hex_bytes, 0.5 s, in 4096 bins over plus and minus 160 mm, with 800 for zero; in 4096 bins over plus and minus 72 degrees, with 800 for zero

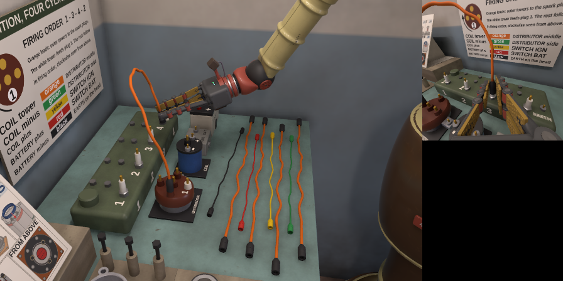R -127 516 916, -93 30 -22, -23 -2 97, 16. Base. Camera 1471, 0 55 83, 100 0 0

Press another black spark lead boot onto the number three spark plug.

8717E293379B8B781EECE800800800
